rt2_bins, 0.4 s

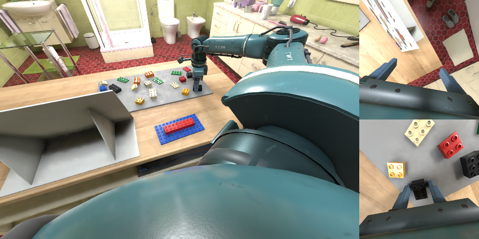R 422 -565 28, 0 0 -100, 63 -77 0, 48. L 611 239 317, 0 0 -100, -25 97 0, 110. Base. Head -48 49. Camera 81 -58 462, 44 -48 -76, -74 -67 0

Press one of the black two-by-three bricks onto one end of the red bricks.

0 128 129 128 128 128 128 255 128 128 128 128 128 128 0 128 128 128 128 128
